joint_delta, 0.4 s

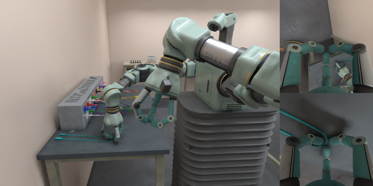R joints 90 -1 -104 62 -111 93 41, 560 51 3, 0 0 -100, -99 11 0, 17, tips 0 -16 132, 14 8 133, -14 8 133. L joints 132 73 -101 120 -129 124 21, 420 410 268, 35 13 -93, 87 32 38, 12, tips 0 14 132, 12 -7 132, -12 -7 133. Torso joints 278. Base. Camera 459 829 487, -4 -95 -30, -100 4 -2

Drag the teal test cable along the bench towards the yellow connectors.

R493499498496498494500485t500508500i493496500m507496500 L499499500499500499500501t500500500i500500500m500500501 B500500500
